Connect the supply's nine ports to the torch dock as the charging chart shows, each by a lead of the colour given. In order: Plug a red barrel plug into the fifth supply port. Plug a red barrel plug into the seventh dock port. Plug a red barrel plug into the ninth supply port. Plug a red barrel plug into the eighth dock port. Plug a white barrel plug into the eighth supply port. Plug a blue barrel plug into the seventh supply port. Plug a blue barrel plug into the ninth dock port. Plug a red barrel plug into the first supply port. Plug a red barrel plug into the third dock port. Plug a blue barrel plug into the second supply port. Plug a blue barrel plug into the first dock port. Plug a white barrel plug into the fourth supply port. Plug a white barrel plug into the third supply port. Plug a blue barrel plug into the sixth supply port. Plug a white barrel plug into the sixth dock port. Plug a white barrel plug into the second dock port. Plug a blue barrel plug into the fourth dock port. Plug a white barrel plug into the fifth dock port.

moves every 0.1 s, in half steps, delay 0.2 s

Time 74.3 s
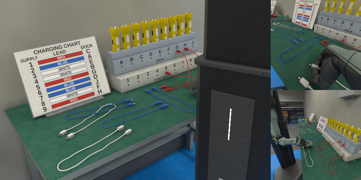C524 R573651555474591466420500561000t522542628i525569630m508552583r486549574e607616475

Rm500500496r500501497
hold
Rm500500497r500501497
hold
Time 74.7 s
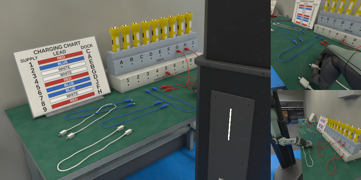C524 R573651555474591466420500561000t522542628i525569630m508552580r486550571e607615475

Rt502508497m500501498r500501498
hold
hold
R501476502
R502450508500504500500
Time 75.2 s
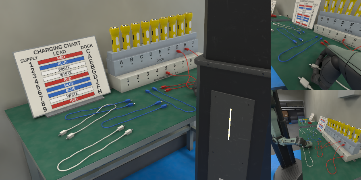C524 R573651555474591466420500561000t522542628i525569630m508553576r486551568e607615475

R509428529500524500500
R516418549500544500500t502510496i501490495m500501500r500501500
R524430572500560500500t502509496r500501499
R527454590498570501500t502511495i502489494
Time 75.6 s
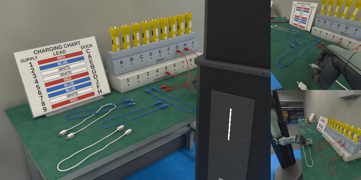C524 R574641558472591469426500567000t522542628i525569630m508553576r486551568e607616477

R528474600500574500500t503513494i503487493
R528490605500574500500t503515492i503485491
R526502607502574499500t503517491i503483490
R525510610501574497500t503519490i502482489
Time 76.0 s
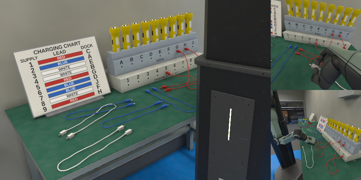C524 R579630577460590486467501595000t523542628i525569630m508554576r486552567e607616481

R523514608501572497500i504482489
R520518605504568499500
R515524604503566497500
R511526606501566497500
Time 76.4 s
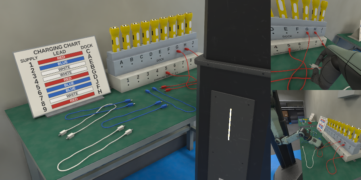C524 R585631602458590508522502598000t523542628i525569631m508554576r486552567e607615488

R504526604503562497500
R499528599503556497500
R490528592501550497500
R483528583501542497500
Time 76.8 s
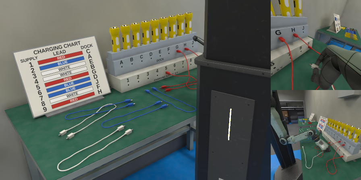C524 R588636626467591527565501576000t522542628i524569631m508554576r486552567e603612504

R479526572501532497500
R479520553501518497500t503520489i504480488
R483514531
R492508513
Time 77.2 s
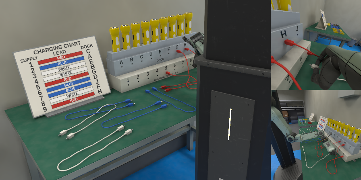C524 R586641643476590536584501554000t522542628i524569631m508554576r486552567e596605523

hold
Rt503516492i502483490m500500499
Rt503512495i502487493m500501498r500501499
R497500499t502510496i500490494
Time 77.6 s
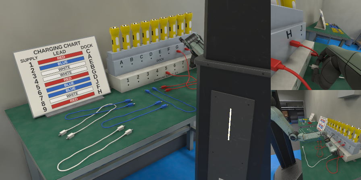C524 R583644649479591537587500549000t521543628i525569631m508554576r486552567e594603527

R494500500497502499500m500500499
R492498502495504497500m500499501r500499501
R493498504
R494500506
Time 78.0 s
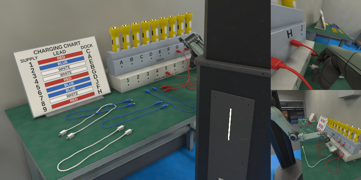C524 R583644649479591537587500549000t521543628i525569631m508555574r486553566e593602528

R496500506
R497498505
R496500506
R496500508
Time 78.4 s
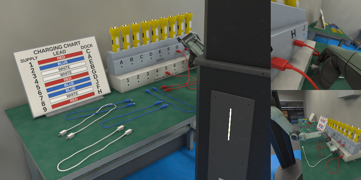C524 R581644651481592535588500548000t521542628i524569631m508554575r486552567e592601530

Ri502489494
Rt503513494i503487493
Rt503515493i503485491
Rt504517492i504483490
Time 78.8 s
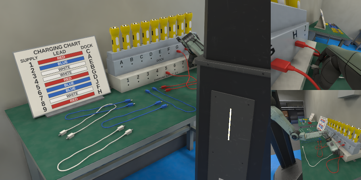C524 R581644652481592535588500548000t520542628i524569631m508554575r486552567e592600531

Rt504519490i503481488
R498500501t505517491i504482489
R496500501t505520489i505480487
R490500508499502498500t505521488i504479486
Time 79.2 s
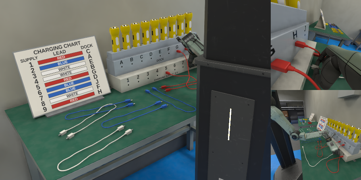C524 R581644652481591536588500548000t520543628i524569632m508554575r486552567e592600531

R485498513
R485498513
R485498513
R486498515
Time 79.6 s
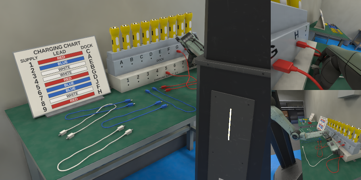C524 R580644652482592535588499547000t520543628i524569632m508554575r486552567e591599533

R486498515
R483498514
R485498511
R489500510
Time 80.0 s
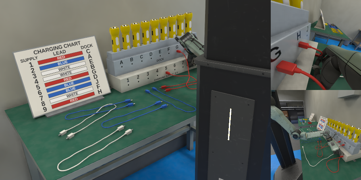C524 R579644654482592536589499546000t518544628i525570632m508554575r486552567e590598534

hold
R492500502
R497500497
hold
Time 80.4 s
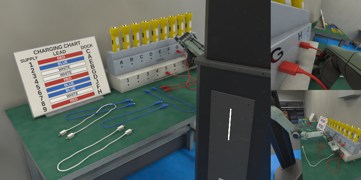C524 R579644654482592535589499546000t518544628i525570632m508554575r486552567e590597535

R497500497498500501500
hold
hold
hold
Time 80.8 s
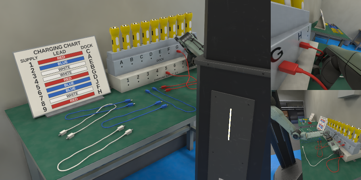C524 R579644654482592536589500547000t519544628i525570632m508554575r486552567e590598534

hold
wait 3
Rt505518490i503480487m500500501r500500501
R500500500t504509495i501489492m500499505r500498504
Rt503497500i499502497m500499507r500499507
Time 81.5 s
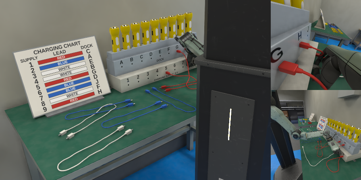C524 R579644654482592535589500546000t519544628i525569632m508554575r486552567e590598534

Rt503490503i499508499m500498510r500497510
Rt503490503i499509500m500499509r500498508
R501496497t501497501i499503501m500498505r500499506
R505478488t500499499i499502500m500501504
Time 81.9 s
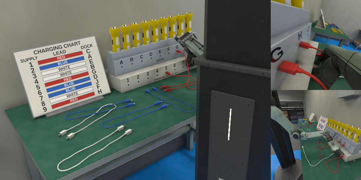C524 R579644654482592535589500546000t521542627i524571630m508553581r486550572e590598534

R506458479500496500500t500497499i500503500
R501442464502488499500
R493434454502480499500t500497500i500503500
R479436442501470502500
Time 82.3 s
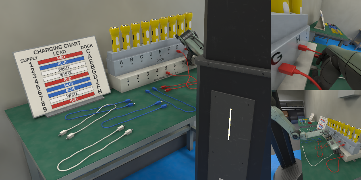C524 R580639651481592535588500548010t522535629i523578630m508552589r486549580e591599532

R462444428501462502500
R446454417501458502500
R431466411501456502500
R423478412499460503500
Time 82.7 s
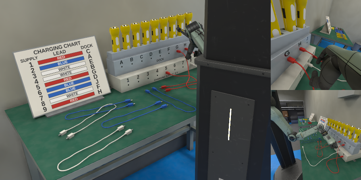C524 R575625638474591532576499565015t522533629i523581630m508553590r486549580e594606521

R417488413499468503500
R413496415499478503500
R411504413498488501500
R409510414
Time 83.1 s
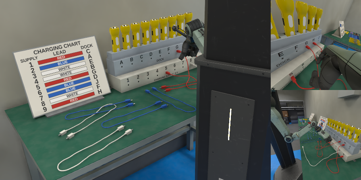C524 R558619619465591523555499584015t522533629i523581630m508553590r486549580e595611508

R409516416
R410522418
R408528418
R411538422
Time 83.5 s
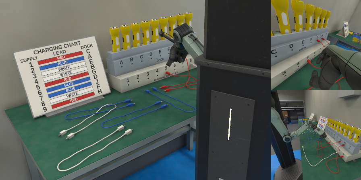C524 R539621600464591522551499586015t522533629i523581630m508553590r486549580e593613499

R415548427
R427556438
R447562452
R464560468
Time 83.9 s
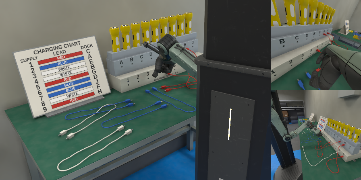C524 R519629582464591522551500586015t522533629i523581630m508553590r486549580e590613493

R482548483
R494532494
R500514500
hold
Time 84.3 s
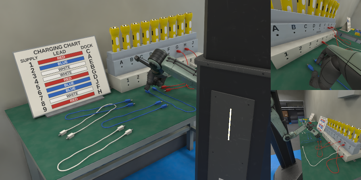C524 R511640575464591521551500586015t522533629i523581630m508553590r486549580e590613490

R500500500
hold
R497500503t500501500
R494502513502502499500t500503499i500497499m500500499r500500499
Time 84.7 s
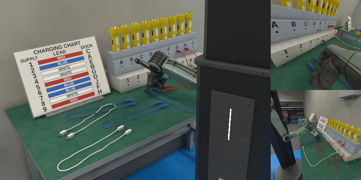C524 R510644575464591521550500586015t522533629i523581630m508553590r486549580e590614490

R489508518504510499500t500501500i500499500m499500500r500499500
R486516521509520495500t500501499i500499499
R487524517510524492500t500504499i500497499m500500498r500500498
R490524509507518496500t501506498i501494498m500500496r500500496
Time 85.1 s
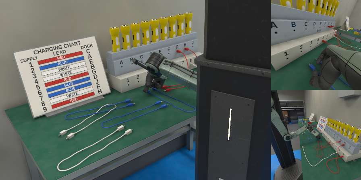C524 R509644577465591523553499585012t522534628i523579630m508553589r486549579e588613491

R494520500504510499500t500500501i500499501m500500501r500501500
R494510494497504503500t500500501i500499500m500500502r500500501
R491502492491500505500t499497501i499502501r500500503
R489500491492500507500i500501501
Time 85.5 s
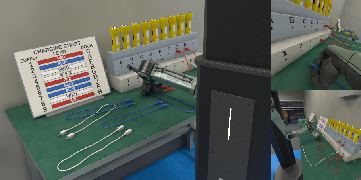C524 R507650580472590532564493576008t523538628i524576630m508552588r486549578e581611494

R491504492494500506500
R497506497t500499500
R500506500
hold
